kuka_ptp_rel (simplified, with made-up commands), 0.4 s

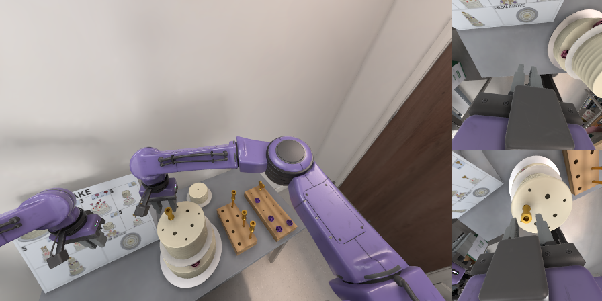R joints 107 -3 79 78 -41 -98 112, 446 120 352, -1 2 -100, -9 -100 -2, 38. L joints 159 71 13 125 -55 -86 64, 403 340 298, 0 0 -100, 0 -100 0, 14. Torso joints 822. Base. Camera 134 -17 828, 76 -17 -63, -21 -98 0

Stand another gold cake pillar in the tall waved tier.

R: PTP_REL {A1 0.19, A2 16.05, A3 -1.98, A4 15.86, A5 -3.83, A6 2.09, A7 -1.56}
R: GRIP(42.4)
L: PTP_REL {A1 0.18, A2 0.09, A3 -0.06, A4 -0.12, A5 0.18, A6 -0.20, A7 -0.11}
SET_torso({t1 -1.1})
